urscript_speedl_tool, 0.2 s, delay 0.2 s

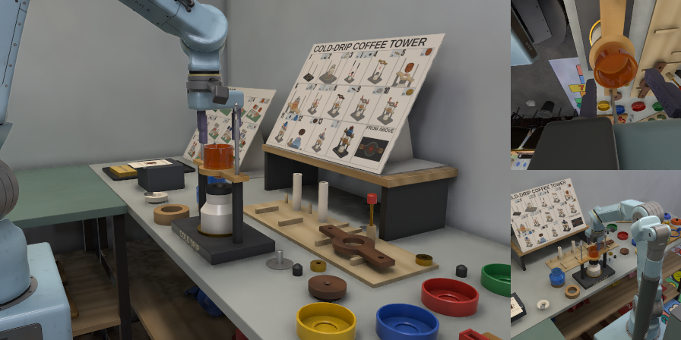R -96 126 875, 0 100 0, 81 0 59, 64. Camera 1146, 0 21 98, 100 0 0

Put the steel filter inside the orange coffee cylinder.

speedl(in_tool([-0.159, 0.155, -0.016, 0.00, 0.00, 0.00]), a=5)
rq_move(30)
